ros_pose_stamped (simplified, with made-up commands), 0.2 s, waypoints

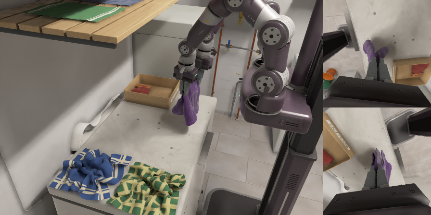R 358 -51 222, 7 11 -99, -97 23 -5, 8. L 388 76 222, 3 -11 -99, 97 -24 6, 9. Base. Camera 138 1098 812, 28 -79 -54, -94 -34 2
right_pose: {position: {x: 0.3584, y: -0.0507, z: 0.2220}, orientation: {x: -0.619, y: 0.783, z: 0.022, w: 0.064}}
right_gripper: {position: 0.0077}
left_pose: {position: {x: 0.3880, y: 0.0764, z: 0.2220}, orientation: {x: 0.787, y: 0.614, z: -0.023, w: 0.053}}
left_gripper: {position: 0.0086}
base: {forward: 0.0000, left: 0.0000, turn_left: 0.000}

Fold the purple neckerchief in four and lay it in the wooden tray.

right_pose: {position: {x: 0.3635, y: -0.0560, z: 0.2247}, orientation: {x: -0.652, y: 0.755, z: 0.018, w: 0.069}}
right_gripper: {position: 0.0054}
left_pose: {position: {x: 0.3824, y: 0.0730, z: 0.2248}, orientation: {x: 0.758, y: 0.649, z: -0.021, w: 0.060}}
left_gripper: {position: 0.0047}
base: {forward: 0.0000, left: 0.0001, turn_left: 0.000}
